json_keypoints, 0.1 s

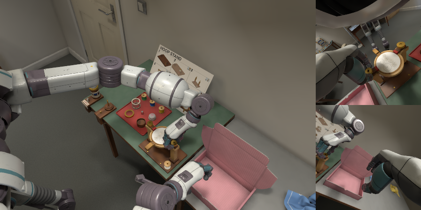R 667 -324 323, 34 3 -94, 88 34 33, 56, tips 21 20 153, 30 96 155, 6 96 154. L 707 -60 185, -1 1 -100, 99 17 -1, 21, tips 21 -38 153, 34 -80 155, 9 -80 154. Base. Camera 430 -628 1164, 22 62 -75, 93 -36 -3
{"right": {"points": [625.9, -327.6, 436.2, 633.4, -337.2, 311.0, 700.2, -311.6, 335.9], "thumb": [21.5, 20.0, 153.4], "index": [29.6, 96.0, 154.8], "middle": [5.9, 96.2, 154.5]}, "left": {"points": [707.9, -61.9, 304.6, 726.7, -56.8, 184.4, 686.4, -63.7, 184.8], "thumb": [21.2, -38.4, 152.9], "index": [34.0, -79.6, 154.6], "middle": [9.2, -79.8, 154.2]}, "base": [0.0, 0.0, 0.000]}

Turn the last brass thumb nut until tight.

{"right": {"points": [625.8, -327.9, 436.3, 633.4, -337.4, 311.1, 699.8, -311.9, 335.9], "thumb": [21.5, 20.2, 153.4], "index": [29.6, 96.2, 154.8], "middle": [5.9, 95.7, 154.5]}, "left": {"points": [707.8, -62.1, 305.3, 719.4, -58.2, 185.2, 693.3, -62.6, 185.5], "thumb": [21.2, -42.9, 151.9], "index": [33.5, -77.6, 154.1], "middle": [9.2, -77.3, 153.7]}}
